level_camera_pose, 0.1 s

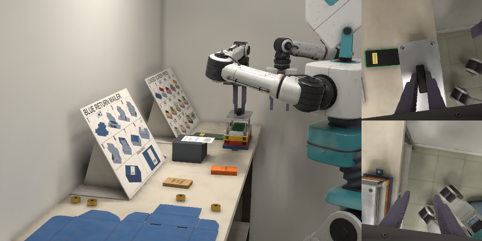R 421 413 2088, 0 100 0, 97 0 -22, 54. L 248 420 2043, 5 98 19, 97 0 -23, 18. Base. Camera 561, 0 22 97, 100 -1 0
R605603772500600500597500478054 L562605761505598519597500477018 B500500500

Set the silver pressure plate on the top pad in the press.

L562606761505598519597500477011
